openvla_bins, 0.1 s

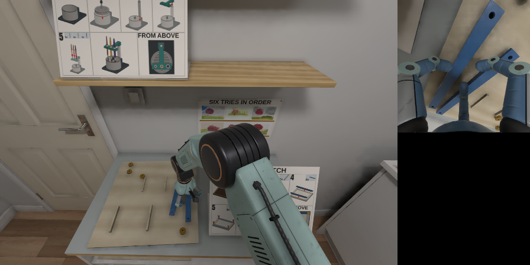R -59 307 792, 0 78 63, -100 3 -3, 46, tips 0 -31 133, 27 16 133, -27 16 133. Base. Camera 771, 0 -78 -63

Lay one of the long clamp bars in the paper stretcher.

128 124 137 128 128 128 83 128 128 128 128 128 128 128 128 128 128 128 128
